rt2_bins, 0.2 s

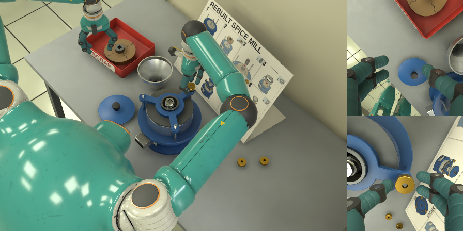R 516 -5 174, 0 0 -100, 99 13 0, 34, tips 0 -26 146, 12 25 147, -12 25 147. L 441 318 204, 1 1 -100, 66 -76 0, 49, tips 0 34 145, 12 -32 147, -12 -32 146. Base. Camera -293 -529 1382, 46 34 -82, 60 -80 1

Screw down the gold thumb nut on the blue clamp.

0 128 128 128 128 128 214 187 128 128 128 128 128 128 128 128 128 128 128 128 128 128 128 156 128 128 128 128 128 128 128 128 128 128 128 128
